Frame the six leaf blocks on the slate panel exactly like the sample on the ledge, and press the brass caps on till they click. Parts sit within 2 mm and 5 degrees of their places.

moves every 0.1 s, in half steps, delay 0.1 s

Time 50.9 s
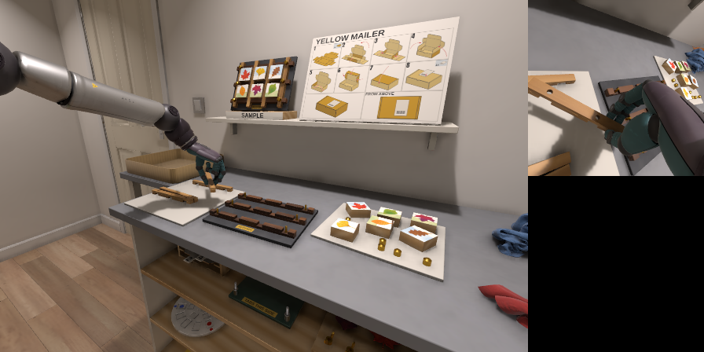C517 R452563437499600501597500522011t514533624i524558626m507559625r490542556l478541551e381487354

R530498464500544500500
R530498464500544500500
R530498464500544498500
R530498464500546498500
R530498464500544500500
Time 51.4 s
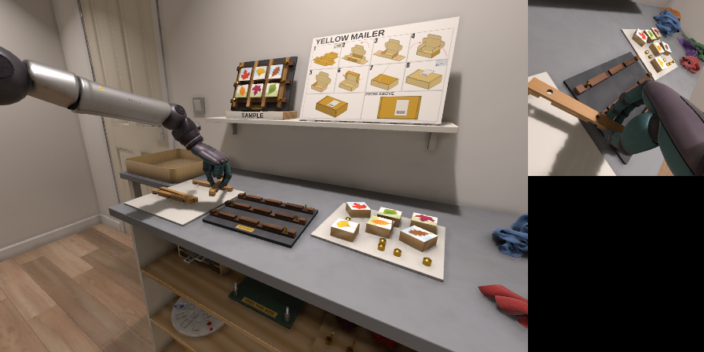C517 R459563430500600502599500487011t514533624i524558626m507559625r490542556l478541551e381490359

R532498464502544500500t504514496r500501500
R530504464500542500500
R522520472500532500500
R512538482500520500500
R506532491
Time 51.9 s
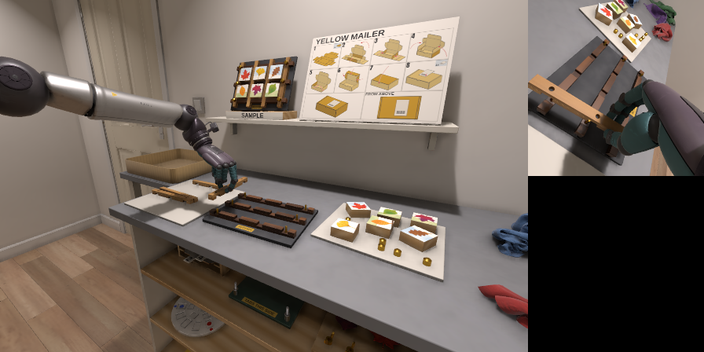C517 R465564422501600502590500456011t516532624i524559626m507559625r490543556l478542551e384495363

R503516495500504500500
hold
hold
Rt501515496i499491497m499496498
R498500498
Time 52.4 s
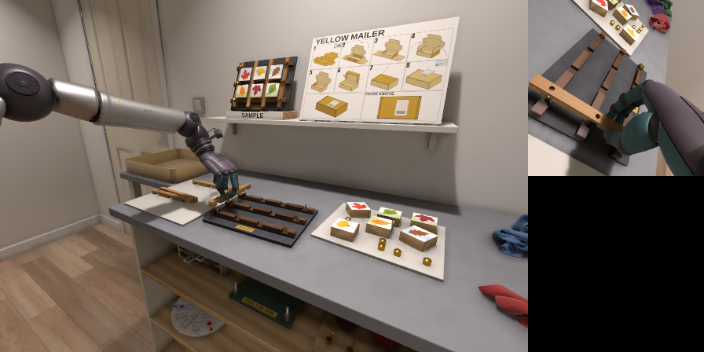C517 R466568422501600502587500452011t516532624i524559626m507559625r490543556l478542551e385497364

R499512496503498497500
R499522496506498493500
R499528496
R498526498
R500522498
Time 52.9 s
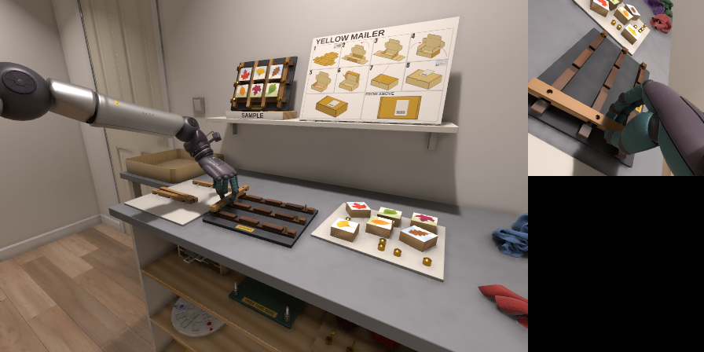C517 R466572421504600504588499452011t515533625i524558626m506560625r490543556l478542551e383497364

R500516498
R500512498
hold
hold
hold
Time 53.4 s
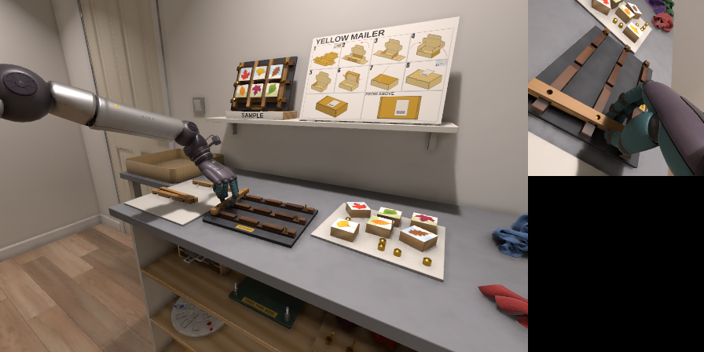C517 R466574421504600504588498452011t514533625i524558625m506559625r490543556l478542551e383497365

R498502498
R498494498500502500500
R500492498500506500500
R500492498502510498500t504514495
hold
R500496498502506500500
